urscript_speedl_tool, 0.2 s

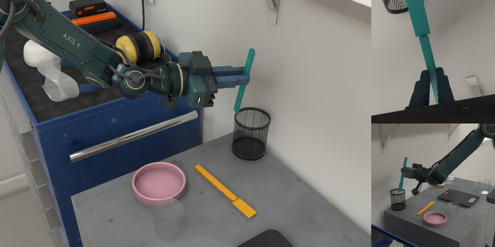R 114 388 681, 95 9 29, -26 -25 93, 13. Camera 610, 0 60 80, 100 0 0

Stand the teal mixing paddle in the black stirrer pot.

speedl(in_tool([0.004, 0.070, 0.019, 0.01, -0.41, -0.82]), a=5)
rq_move(255)
